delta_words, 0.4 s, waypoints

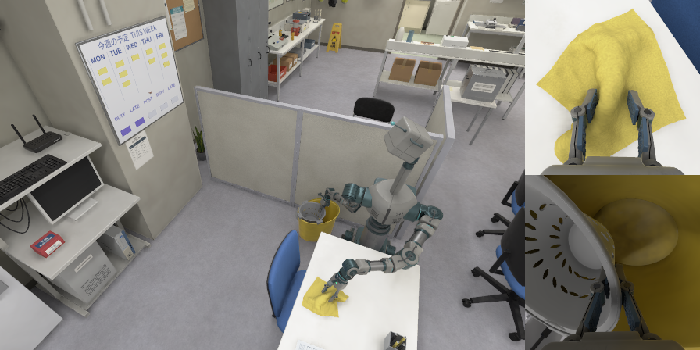R 508 1875 1643, -28 95 -16, 84 33 44, 6. L 339 1458 683, -45 86 -24, -49 -1 87, 46. Base. Camera 2197, -1 66 75, 100 1 0

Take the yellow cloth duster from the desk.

R left 19 up 10 near 26 ccw 17 tipleft 1 close 5 L right 1 down 3 away 1 tipaway 1 close 19 B500500500
